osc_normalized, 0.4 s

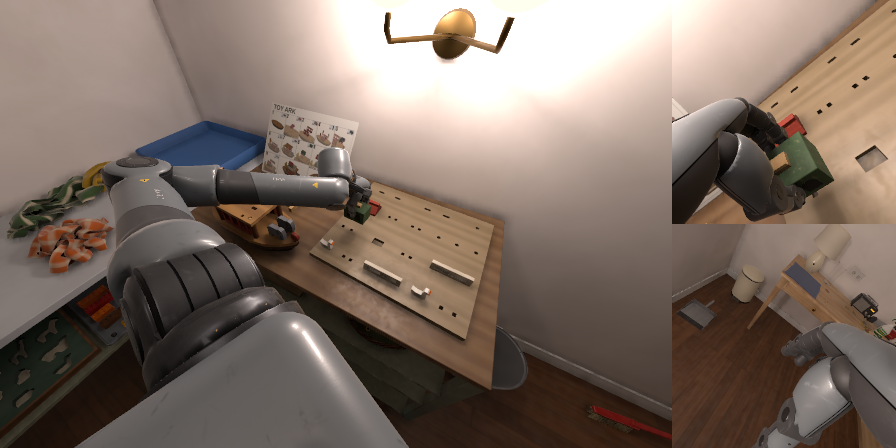R 422 -437 340, 0 0 -100, 36 -93 0, 96, tips 17 -13 122, 29 106 123, 6 107 125, -18 107 121. L 486 440 135, 0 -1 -100, -95 -32 0, 42, tips 16 -18 123, 26 -76 125, 6 -76 124, -13 -41 58. Base. Head 52 46. Camera 100 63 613, 43 55 -72, 78 -62 0

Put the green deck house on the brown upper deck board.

[0.000, 0.000, 0.000, 0.000, 0.000, 0.000, -1.00, 0.000, 0.000, 0.000, 0.000, 0.000, 0.000, 0.000, 0.000, 0.000, 0.000, 0.000, 0.000, -0.250, 0.489, 0.258, 0.000, 0.000, 0.000, 0.44, 0.000, 0.000, 0.000, 0.000, 0.000, 0.000, 0.000, 0.000, 0.000, 0.000, 0.000, 0.000, 0.000, 0.000, 0.000, 0.000, 0.000]
